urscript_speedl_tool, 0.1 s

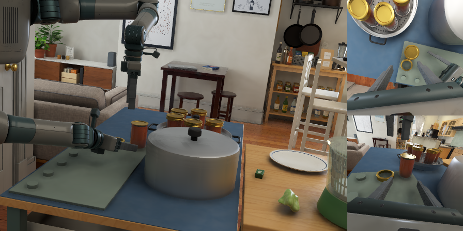R -132 493 1392, 48 34 81, 86 0 -51, 86. L -129 360 1500, 1 100 1, 18 0 -98, 86. Base. Camera 535, 3 25 97, 99 -10 0

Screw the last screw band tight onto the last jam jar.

speedl(in_tool([0.000, 0.000, 0.000, 0.00, 0.00, 0.00]), a=5) # right
rq_move(85) # right
speedl(in_tool([-0.054, -0.024, 0.225, -0.02, -0.07, -0.67]), a=5) # left
rq_move(84) # left
set_base([0.000, 0.000, 0.00])
